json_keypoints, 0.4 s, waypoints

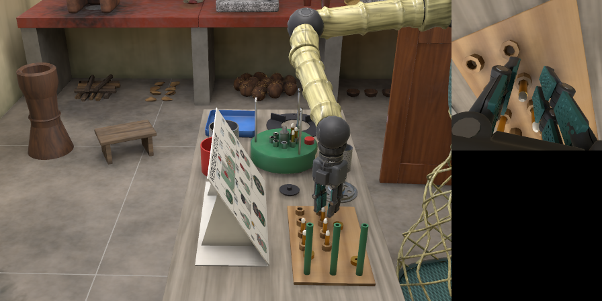R 648 162 64, 0 -1 -100, -64 77 0, 30. Camera 1159 1412 943, -16 -87 -47, -98 19 -2
{"arm": {"points": [647.9, 162.6, 184.3, 663.8, 142.8, 64.4, 632.0, 181.0, 64.2]}}

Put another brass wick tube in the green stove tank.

{"arm": {"points": [646.7, 162.3, 173.7, 662.8, 142.3, 53.9, 631.6, 181.1, 53.6]}}
